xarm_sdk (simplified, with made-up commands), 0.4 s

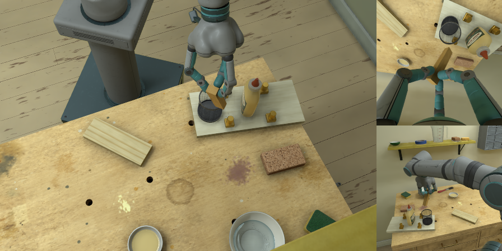R 467 -336 253, 19 -37 -91, 97 22 11, 16, tips 0 -23 178, 6 3 170, -20 12 178. Camera 492 -785 1003, -8 40 -91, 97 25 2
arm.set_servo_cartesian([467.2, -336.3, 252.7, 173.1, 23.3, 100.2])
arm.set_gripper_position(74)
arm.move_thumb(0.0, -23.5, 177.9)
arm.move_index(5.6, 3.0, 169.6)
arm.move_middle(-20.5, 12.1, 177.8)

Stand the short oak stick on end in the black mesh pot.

arm.set_servo_cartesian([462.5, -293.8, 261.7, 183.9, 31.8, 110.9])
arm.set_gripper_position(3)
arm.move_thumb(1.0, -9.2, 170.8)
arm.move_index(5.6, 2.9, 169.7)
arm.move_middle(-9.9, -4.9, 169.1)
